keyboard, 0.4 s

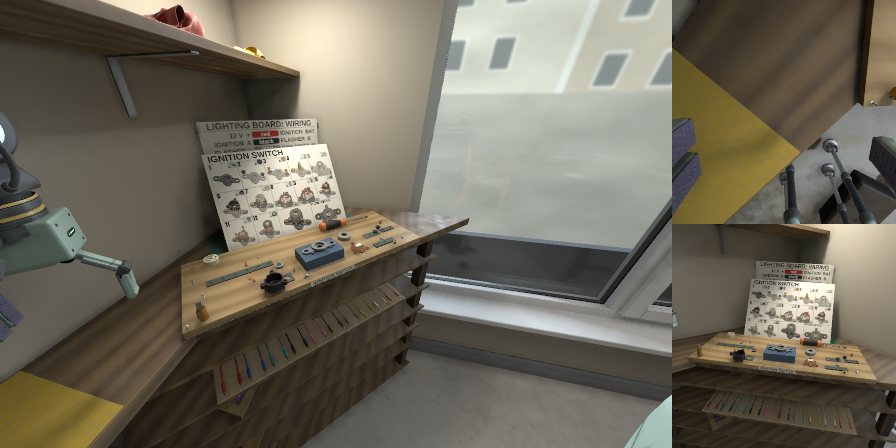R -377 264 229, 0 100 0, 87 0 48, 120. Base. Camera 394, 0 47 88, 100 0 0

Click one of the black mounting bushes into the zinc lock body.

B 29 -21 -0.4
